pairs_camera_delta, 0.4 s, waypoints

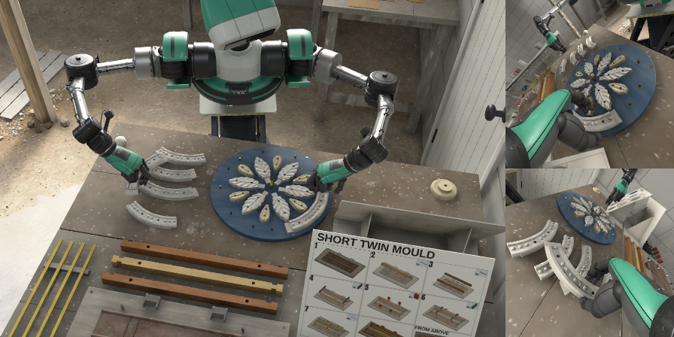R -360 29 1654, -2 66 75, 98 17 -13, 29, tips 15 25 124, 24 69 125, 6 69 125, -10 41 57, -22 41 52. L 220 60 1609, -2 70 72, 99 12 -10, 46, tips 15 -16 124, 23 -77 126, 6 -78 126, -10 -41 63, -22 -40 58. Base. Camera 1309, 1 -68 -73

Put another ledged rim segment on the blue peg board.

R: position x=+109 y=-1 z=+3 rotation rx=+0.6 ry=+10.0 rz=+10.2 grip=-15 thumb thumb_x=+3 thumb_y=+31 thumb_z=-12 index index_x=-2 index_y=-17 index_z=-5 middle middle_x=-1 middle_y=-16 middle_z=-6 ring ring_x=+0 ring_y=+1 ring_z=-1 little little_x=+0 little_y=+0 little_z=+0 | L: position x=+31 y=-24 z=+1 rotation rx=+0.9 ry=-20.6 rz=-21.9 grip=+1 thumb thumb_x=+0 thumb_y=+0 thumb_z=+0 index index_x=+0 index_y=+0 index_z=+0 middle middle_x=+0 middle_y=+0 middle_z=+0 ring ring_x=+0 ring_y=+0 ring_z=+2 little little_x=+1 little_y=+0 little_z=+1
